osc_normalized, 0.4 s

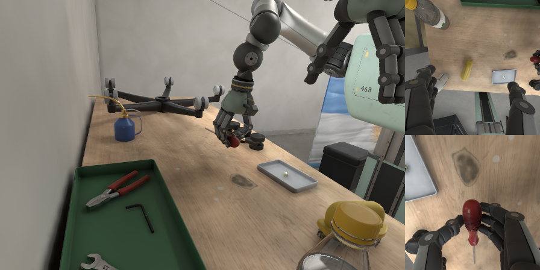R 567 -113 95, 5 -6 -100, 100 1 5, 26, tips 0 -22 144, 23 20 146, 0 21 146, -23 17 146. L 549 199 310, 0 0 -100, 0 -100 0, 126, tips 0 76 145, 23 -74 147, 0 -74 147, -23 -74 147. Camera 893 467 344, -35 -87 -35, -93 35 7

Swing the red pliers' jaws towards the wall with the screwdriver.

[0.366, 0.130, 0.411, 0.358, -0.204, -0.086, 0.82, 0.000, 0.000, 0.000, 0.000, 0.000, 0.000, 0.000, 0.000, 0.000, 0.000, 0.000, 0.000, 0.000, -0.002, 0.000, 0.000, 0.000, 0.000, -1.00, 0.000, 0.000, 0.000, 0.000, 0.000, 0.000, 0.000, 0.000, 0.000, 0.000, 0.000, 0.000]
